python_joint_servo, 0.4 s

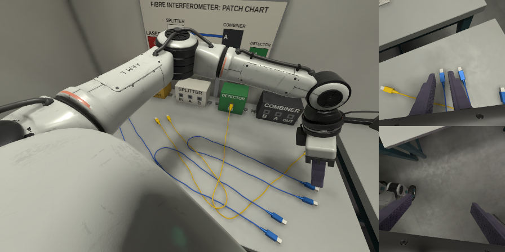R joints 30 122 -23 100 119 -96 -3, 283 -543 233, 0 0 -100, 0 -100 0, 128. L joints 95 18 -99 84 101 -59 -14, 515 -50 58, 9 -41 -91, -98 -22 0, 27. Torso joints 362. Base. Head 45 45. Camera 127 58 453, 50 50 -71, 71 -71 0
right.servo_j([0.523, 2.133, -0.394, 1.741, 2.080, -1.669, -0.058])
right.gripper.move(0.128)
left.servo_j([1.650, 0.316, -1.725, 1.471, 1.762, -1.026, -0.240])
left.gripper.move(0.027)
torso.move(0.362)
base.move(0.000, 0.000, 0.000)
head.move(0.787, 0.787)

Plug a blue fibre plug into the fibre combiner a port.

right.servo_j([0.522, 2.132, -0.393, 1.741, 2.080, -1.669, -0.058])
left.servo_j([1.635, 0.318, -1.732, 1.473, 1.748, -1.012, -0.236])
